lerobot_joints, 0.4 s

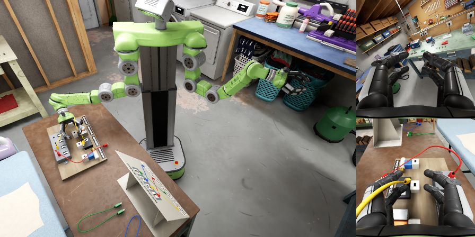R joints 92 -1 68 23 117 -148 46, 259 -579 122, 79 35 -50, 41 -91 0, 44, tips 18 -34 148, 18 26 147, -18 26 146, -18 -25 147. L joints 40 6 71 75 138 82 -134, 495 639 543, 54 83 -10, 71 -52 -48, 29, tips 18 23 147, 18 -23 146, -18 -23 146, -18 23 146. Torso joints 741. Base. Camera 1129 -161 1078, -68 19 -71, 21 98 6
{"right_j1.pos": 92.4, "right_j2.pos": -1.4, "right_j3.pos": 68.0, "right_j4.pos": 23.4, "right_j5.pos": 117.4, "right_j6.pos": -148.2, "right_j7.pos": 46.4, "right_grip.pos": 35, "right_thumb_x.pos": 18.5, "right_thumb_y.pos": -34.3, "right_thumb_z.pos": 148.0, "right_index_x.pos": 18.4, "right_index_y.pos": 25.6, "right_index_z.pos": 146.7, "right_middle_x.pos": -18.4, "right_middle_y.pos": 26.0, "right_middle_z.pos": 146.4, "right_ring_x.pos": -18.4, "right_ring_y.pos": -25.5, "right_ring_z.pos": 146.6, "left_j1.pos": 40.1, "left_j2.pos": 5.6, "left_j3.pos": 71.2, "left_j4.pos": 75.3, "left_j5.pos": 138.5, "left_j6.pos": 81.8, "left_j7.pos": -133.6, "left_grip.pos": 23, "left_thumb_x.pos": 18.4, "left_thumb_y.pos": 22.8, "left_thumb_z.pos": 146.7, "left_index_x.pos": 18.4, "left_index_y.pos": -22.6, "left_index_z.pos": 146.3, "left_middle_x.pos": -18.4, "left_middle_y.pos": -22.6, "left_middle_z.pos": 146.3, "left_ring_x.pos": -18.4, "left_ring_y.pos": 22.6, "left_ring_z.pos": 146.2, "t1.pos": 741.0, "forward.pos": 0.0, "left.pos": 0.0, "turn_left.pos": 0.0}

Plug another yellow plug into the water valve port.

{"right_j1.pos": 92.2, "right_j2.pos": -4.1, "right_j3.pos": 70.6, "right_j4.pos": 26.1, "right_j5.pos": 115.2, "right_j6.pos": -147.4, "right_j7.pos": 47.4, "right_grip.pos": 30, "right_thumb_x.pos": 18.4, "right_thumb_y.pos": -26.8, "right_thumb_z.pos": 146.1, "right_index_x.pos": 18.4, "right_index_y.pos": 26.0, "right_index_z.pos": 146.8, "right_middle_x.pos": -18.4, "right_middle_y.pos": 25.8, "right_middle_z.pos": 147.0, "right_ring_x.pos": -18.4, "right_ring_y.pos": -25.8, "right_ring_z.pos": 146.9, "left_j1.pos": 40.2, "left_j2.pos": 5.5, "left_j3.pos": 71.2, "left_j4.pos": 75.3, "left_j5.pos": 138.6, "left_j6.pos": 81.8, "left_j7.pos": -133.6, "left_grip.pos": 23, "left_thumb_x.pos": 18.4, "left_thumb_y.pos": 23.5, "left_thumb_z.pos": 147.0, "left_index_x.pos": 18.4, "left_index_y.pos": -22.9, "left_index_z.pos": 146.3, "left_middle_x.pos": -18.4, "left_middle_y.pos": -22.9, "left_middle_z.pos": 146.3, "left_ring_x.pos": -18.4, "left_ring_y.pos": 22.9, "left_ring_z.pos": 146.3, "t1.pos": 741.1, "forward.pos": 0.1, "left.pos": 0.1, "turn_left.pos": 0.0}
